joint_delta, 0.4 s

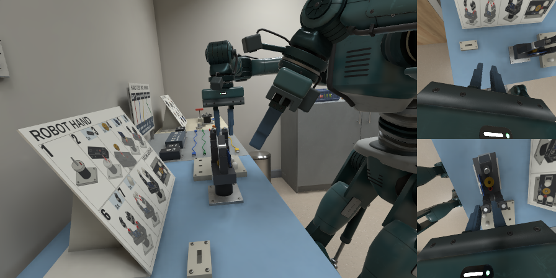R joints 89 13 -85 87 -91 95 -16, 460 2 176, 0 0 -100, 100 0 0, 24. L joints 78 75 -71 132 -106 73 39, 425 247 205, 47 -17 -86, -34 -94 0, 18. Torso joints 386. Base. Camera 520 631 301, -2 -97 -22, -100 4 -8

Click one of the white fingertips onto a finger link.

R514499510496513514503500 B500500500
